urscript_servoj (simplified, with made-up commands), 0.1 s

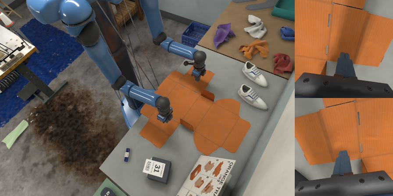R joints -4 3 97 0 -100 4, 454 -186 898, 0 0 -100, -1 100 0, 0. L joints -4 2 98 0 -100 4, 450 190 898, 1 0 -100, -1 100 0, 0. Torso joints 800. Base. Camera 805 -537 2030, -42 31 -85, 77 62 -15
right: servoj([-0.0782, 0.0513, 1.6899, 0.0017, -1.7395, 0.0720])
right: rq_move(255)
left: servoj([-0.0689, 0.0372, 1.7072, -0.0005, -1.7371, 0.0757])
left: rq_move(255)
set_torso([0.800])
set_base([0.000, 0.000, 0.0000])

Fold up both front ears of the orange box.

right: servoj([-0.0439, -0.0818, 1.8293, -0.0009, -1.7506, 0.0372])
right: rq_move(254)
left: servoj([-0.0362, -0.0948, 1.8434, -0.0027, -1.7462, 0.0429])
left: rq_move(241)
